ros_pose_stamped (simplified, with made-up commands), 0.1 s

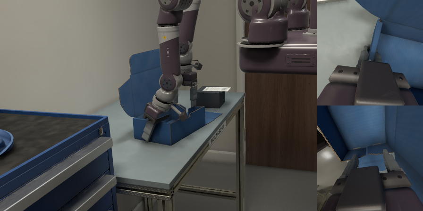R 438 -116 866, 3 -1 -100, 99 -14 3, 75. L 472 123 803, 44 3 -90, -7 -99 -7, 17. Base. Camera -206 1253 1266, 47 -84 -26, -88 -47 -6
right_pose: {position: {x: 0.4383, y: -0.1160, z: 0.8662}, orientation: {x: 0.754, y: 0.657, z: 0.009, w: 0.011}}
right_gripper: {position: 0.0746}
left_pose: {position: {x: 0.4716, y: 0.1234, z: 0.8031}, orientation: {x: -0.973, y: 0.043, z: -0.226, w: 0.026}}
left_gripper: {position: 0.0171}
base: {forward: 0.0000, left: 0.0000, turn_left: 0.000}

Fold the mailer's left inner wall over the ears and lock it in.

right_pose: {position: {x: 0.4409, y: -0.1237, z: 0.8849}, orientation: {x: 0.776, y: 0.630, z: 0.001, w: 0.002}}
right_gripper: {position: 0.0752}
left_pose: {position: {x: 0.4753, y: 0.1268, z: 0.8021}, orientation: {x: -0.971, y: 0.048, z: -0.233, w: -0.010}}
left_gripper: {position: 0.0073}
base: {forward: 0.0001, left: 0.0000, turn_left: 0.000}
